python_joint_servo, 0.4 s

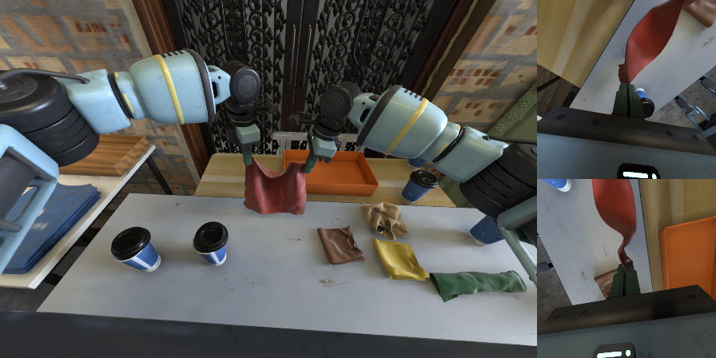R joints 107 23 -81 77 91 -87 -38, 575 -93 268, 2 19 -98, 100 2 3, 2. L joints 123 17 -101 73 104 -87 -10, 566 88 299, 0 0 -100, -91 -42 0, 2. Torso joints 460. Base. Head 3 45. Camera 161 4 629, 71 4 -71, 5 -100 0
right.servo_j([1.864, 0.410, -1.411, 1.339, 1.591, -1.525, -0.669])
right.gripper.move(0.002)
left.servo_j([2.141, 0.297, -1.757, 1.279, 1.807, -1.522, -0.179])
left.gripper.move(0.002)
torso.move(0.460)
base.move(0.000, 0.000, 0.000)
head.move(0.054, 0.786)

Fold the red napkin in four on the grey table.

right.servo_j([1.918, 0.361, -1.451, 1.271, 1.576, -1.637, -0.666])
right.gripper.move(0.000)
left.servo_j([2.097, 0.305, -1.735, 1.250, 1.766, -1.525, -0.504])
left.gripper.move(0.005)
